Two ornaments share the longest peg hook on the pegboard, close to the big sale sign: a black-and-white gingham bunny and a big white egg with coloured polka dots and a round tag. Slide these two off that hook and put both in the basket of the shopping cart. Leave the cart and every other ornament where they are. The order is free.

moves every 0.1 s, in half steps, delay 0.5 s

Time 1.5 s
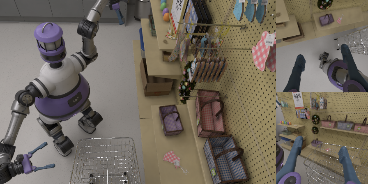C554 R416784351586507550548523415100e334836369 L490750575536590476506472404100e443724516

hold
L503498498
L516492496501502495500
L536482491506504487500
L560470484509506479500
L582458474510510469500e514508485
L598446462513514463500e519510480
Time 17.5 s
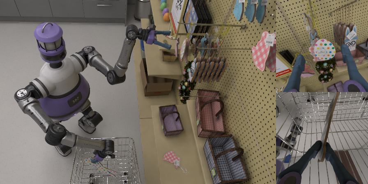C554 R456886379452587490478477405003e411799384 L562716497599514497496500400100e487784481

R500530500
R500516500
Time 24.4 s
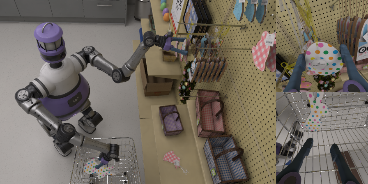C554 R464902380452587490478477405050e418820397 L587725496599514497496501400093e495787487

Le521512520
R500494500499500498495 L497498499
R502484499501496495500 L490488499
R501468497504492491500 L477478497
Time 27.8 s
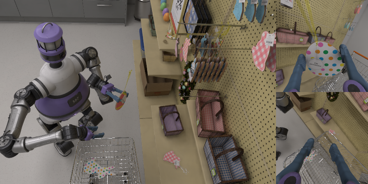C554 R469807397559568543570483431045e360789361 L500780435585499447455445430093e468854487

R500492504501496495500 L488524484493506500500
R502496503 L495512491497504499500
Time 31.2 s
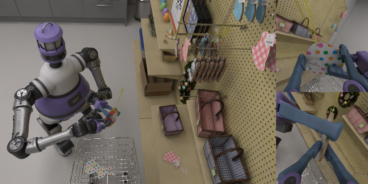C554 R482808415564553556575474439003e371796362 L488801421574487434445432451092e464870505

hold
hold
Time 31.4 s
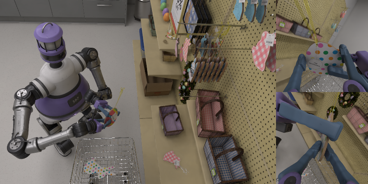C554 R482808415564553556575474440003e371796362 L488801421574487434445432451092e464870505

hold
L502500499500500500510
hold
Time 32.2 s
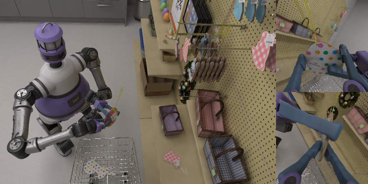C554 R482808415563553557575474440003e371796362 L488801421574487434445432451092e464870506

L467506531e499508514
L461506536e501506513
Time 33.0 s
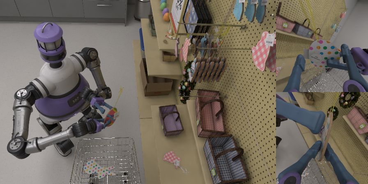C554 R481809415563553557576474440003e371796362 L481802428575487435445432451100e462872508

R515504482498528520500
R514504480499528522500
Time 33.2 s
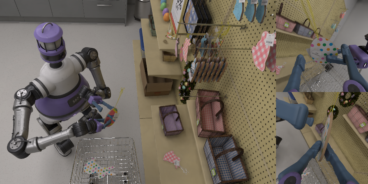C554 R482809415563555555575475439003e371795362 L477803431575487435445432451100e461873509

R511504480499528522500
R509502479499530522500
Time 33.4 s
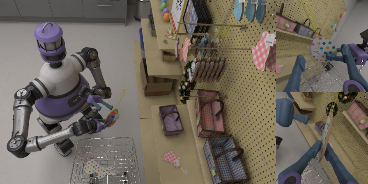C554 R483809413564557552572478435003e372793363 L476803432575487435445432451100e462873510

R506502478499530522500
R501504478497530523500
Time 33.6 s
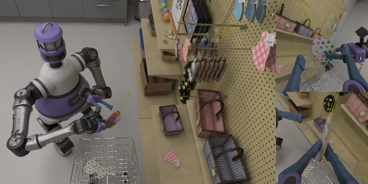C554 R484809412564562544567483427003e373788364 L476803432575487435445432451100e462873510

R496504477497530523500
R493504476498528520500
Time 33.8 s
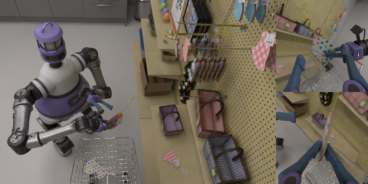C554 R486810410563568537560488421003e375784365 L476803432575487435445432451100e462873510

R488504475498528520500
R482504473499530522500
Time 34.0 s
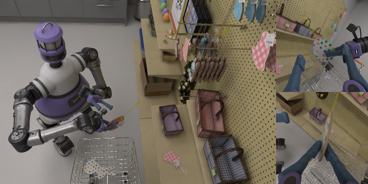C554 R487810407561573530551492414003e377780367 L476803432575487435445432451100e462873510

R478504473499530522500
R475506473499528522500
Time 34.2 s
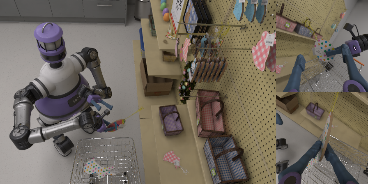C554 R487811405558579522541495409003e379776369 L476803432575487435445432451100e462873510

R470504471499528522500e502474512
R467510470499530522500
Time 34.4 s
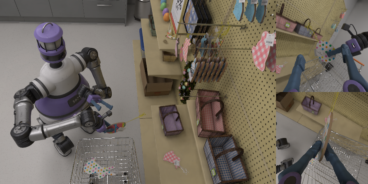C554 R486811402553583515531498405003e380773370 L476803432575487435445432451100e462873510

R465514471499530522500
R466528473499528522500
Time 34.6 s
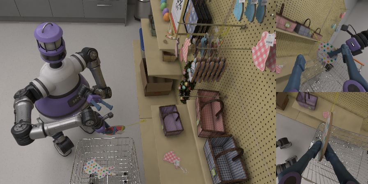C554 R484812399548587509520499402003e381770372 L476803432575487435445432451100e462873510

R470540476497528523500
R474558478497528523500
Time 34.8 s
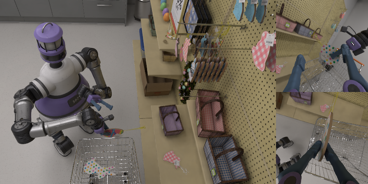C554 R482812396541591504509500400003e382768373 L476803432575487435445432451100e462873510

R475576480499528522500
R478592482499528519500
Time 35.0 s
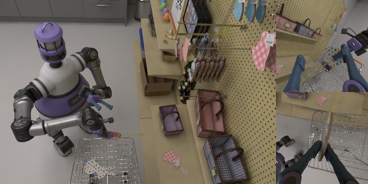C554 R477814392532595498495500400003e382765374 L476803432575487435445432451100e462873510

R484602488498524517500
R490606494497520515500e534534503
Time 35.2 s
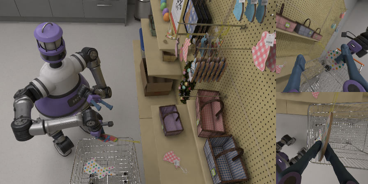C554 R474816390525597495487499401003e382765375 L476803432575487435445432451100e462873510

R494606497499518514500e535538505
R495606499500516512500e535544505
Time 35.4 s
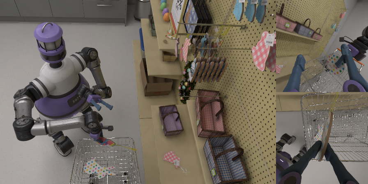C554 R471822387516598492476496403003e384766375 L476803432575487435445432451100e462873510

R497606499499514510500
R498606501499514510500
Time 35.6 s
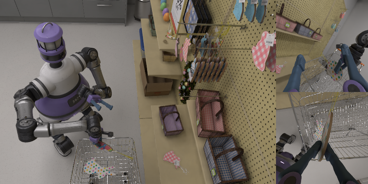C554 R468832385508599490466494406003e386769375 L476803432575487435445432451100e462873510

R498606501499514510500
R498606501500514507500
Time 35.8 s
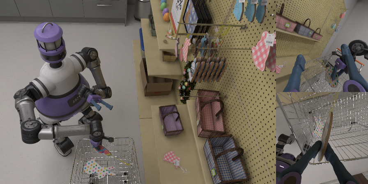C554 R467844384500599489459490409003e390773375 L476803432575487435445432451100e462873510

R500604500500512507500
R497606499499512510500
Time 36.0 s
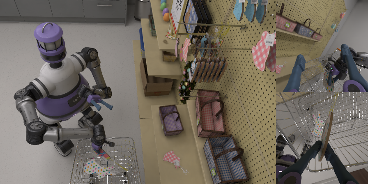C554 R467856384495599489454488412003e394778376 L476803432575487435445432451100e462873510

R498606501499514510500
R498606501498514508500
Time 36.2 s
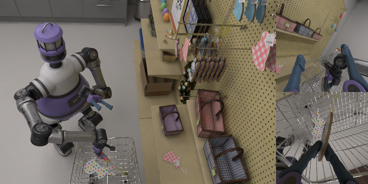C554 R467868384490599490450486415003e399784377 L476803432575487435445432451100e462873510

R500604500498514508500
R500596500498512508500
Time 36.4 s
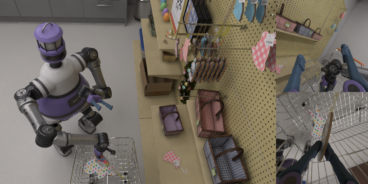C554 R466880384486598490446484418003e403792378 L476803432575487435445432451100e462873510

R500580500500510507500
R500558500500506504500
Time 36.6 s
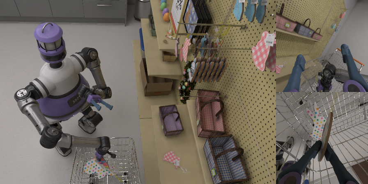C554 R466892384481598491442481420003e406800380 L476803432575487435445432451100e462873510

R500534500498504501500
R500518500498502501500
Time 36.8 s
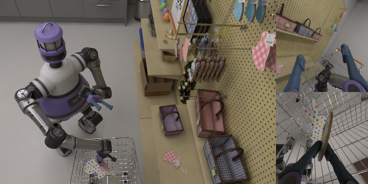C554 R466904384477597492439479424003e410809384 L476803432575487435445432451100e462873510

R500512500498502501500
R501510502
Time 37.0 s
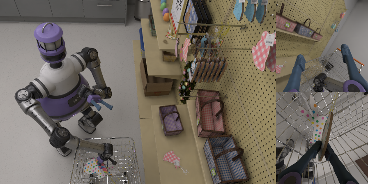C554 R466915384473596492436476427003e413819389 L476803432575487435445432451100e462873510

hold
hold
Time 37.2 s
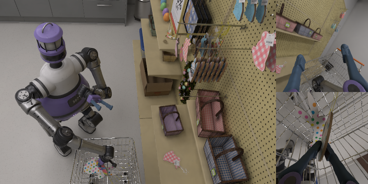C554 R466922384470595494434475429003e415826394 L476803432575487435445432451100e462873510

hold
hold
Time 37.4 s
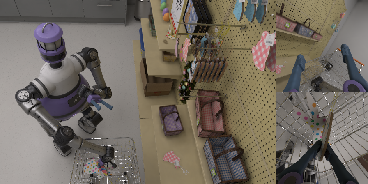C554 R466924384470595493434474430003e415828396 L476803432575487435445432451100e462873510

hold
hold
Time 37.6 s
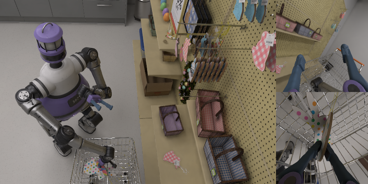C554 R466925384470595493433473430003e416829397 L476803432575487435445432451100e462873510

hold
R500500500502500499540
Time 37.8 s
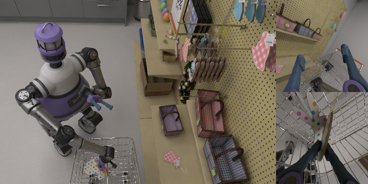C554 R466925384470595493433473430003e416829397 L476803432575487435445432451100e462873510

R500500500502500499540
R500502500500500500540
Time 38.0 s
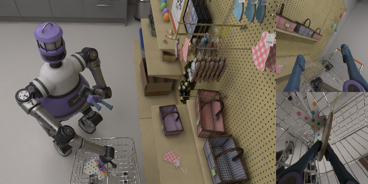C554 R466925384470595493433473430003e416829397 L476803432575487435445432451100e462873510

R500500500501500502533
R500500500
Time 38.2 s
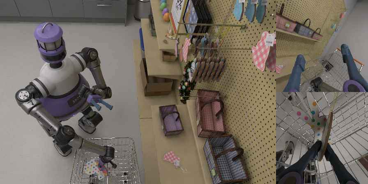C554 R466925384470595493433473430003e416829397 L476803432575487435445432451100e462873510

R500500500500500500500
hold
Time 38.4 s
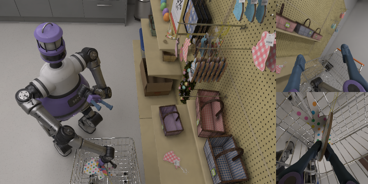C554 R466925384470595493433474430003e416829397 L476803432575487435445432451100e462873510

R503488501
R508472502
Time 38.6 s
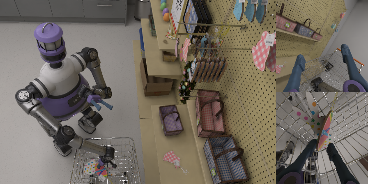C554 R466925384470595493433474430043e416829397 L476803432575487435445432451100e462873510

R515454503
R518442503
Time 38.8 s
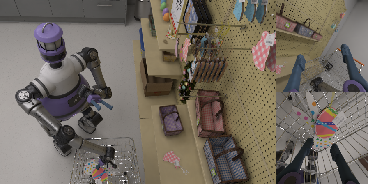C554 R466925384469595494433474430050e416830398 L476803432575487435445432451100e462873510

R515430503
R511422503
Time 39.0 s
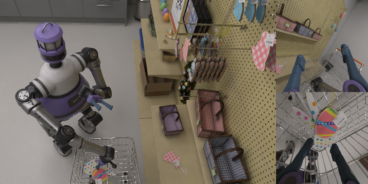C554 R466925384470595493433474430050e416830398 L476803432575487435445432451100e462873510

R505412501
R503404501
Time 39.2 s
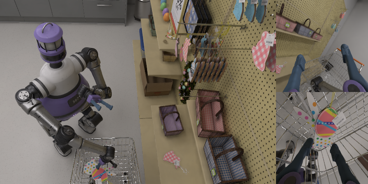C554 R467922385470595493433474430050e416827397 L476803432575487435445432451100e462873510

R500398500
R500396500
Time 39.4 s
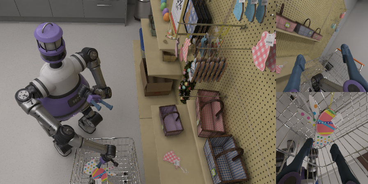C554 R469916385470595493433474430050e416823395 L476803432575487435445432451100e462873510

R500396500
R500398500
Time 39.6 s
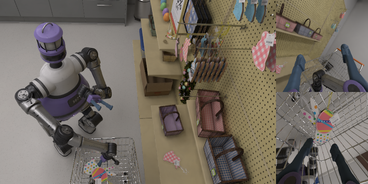C554 R470907385470595493433474430050e416817392 L476803432575487435445432451100e462873510

R499398498
R500398500501500502540
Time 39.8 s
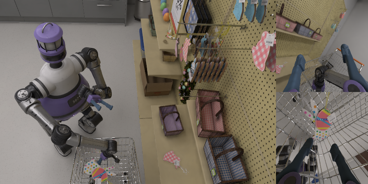C554 R470897385470595493433474430050e415809389 L476803432575487435445432451100e462873510

R500406500501500502540
R500418500500500500540
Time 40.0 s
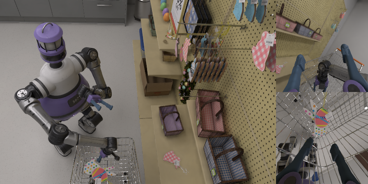C554 R470885385470595493433474430050e413802386 L476803432575487435445432451100e462873510

R500440500500500500540
R500460500
